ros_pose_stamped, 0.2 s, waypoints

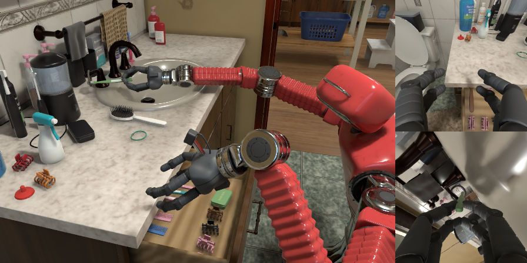R 1020 -188 898, 96 27 -5, -19 55 -81, 6, tips 18 -12 147, 18 10 146, -18 5 145, -18 -4 145. L 629 420 937, 85 0 -53, 0 -100 0, 62, tips 18 39 147, 18 -39 147, -18 -39 147, -18 39 147. Camera 413 917 1392, 23 -82 -52, -96 -27 -1
right_pose: {position: {x: 1.0195, y: -0.1879, z: 0.8983}, orientation: {x: -0.414, y: 0.593, z: -0.229, w: 0.651}}
right_gripper: {position: 0.0060}
right_thumb: {thumb_x: 0.0184, thumb_y: -0.0123, thumb_z: 0.1467}
right_index: {index_x: 0.0184, index_y: 0.0097, index_z: 0.1458}
right_middle: {middle_x: -0.0184, middle_y: 0.0050, middle_z: 0.1450}
right_ring: {ring_x: -0.0184, ring_y: -0.0041, ring_z: 0.1450}
left_pose: {position: {x: 0.6285, y: 0.4196, z: 0.9373}, orientation: {x: -0.876, y: 0.001, z: -0.483, w: 0.000}}
left_gripper: {position: 0.0620}
left_thumb: {thumb_x: 0.0184, thumb_y: 0.0390, thumb_z: 0.1467}
left_index: {index_x: 0.0184, index_y: -0.0390, index_z: 0.1466}
left_middle: {middle_x: -0.0184, middle_y: -0.0390, middle_z: 0.1466}
left_ring: {ring_x: -0.0184, ring_y: 0.0389, ring_z: 0.1466}

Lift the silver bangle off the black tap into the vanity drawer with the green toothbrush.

right_pose: {position: {x: 1.0180, y: -0.1864, z: 0.8992}, orientation: {x: -0.464, y: 0.559, z: -0.275, w: 0.629}}
right_gripper: {position: 0.0000}
right_thumb: {thumb_x: 0.0183, thumb_y: 0.0178, thumb_z: 0.1296}
right_index: {index_x: 0.0204, index_y: -0.0352, index_z: 0.1090}
right_middle: {middle_x: -0.0184, middle_y: -0.0329, middle_z: 0.1151}
right_ring: {ring_x: -0.0184, ring_y: 0.0347, ring_z: 0.1141}
left_pose: {position: {x: 0.6288, y: 0.4202, z: 0.9364}, orientation: {x: -0.877, y: -0.001, z: -0.481, w: 0.001}}
left_thumb: {thumb_x: 0.0184, thumb_y: 0.0394, thumb_z: 0.1470}
left_index: {index_x: 0.0184, index_y: -0.0393, index_z: 0.1467}
left_middle: {middle_x: -0.0184, middle_y: -0.0393, middle_z: 0.1467}
left_ring: {ring_x: -0.0184, ring_y: 0.0393, ring_z: 0.1467}
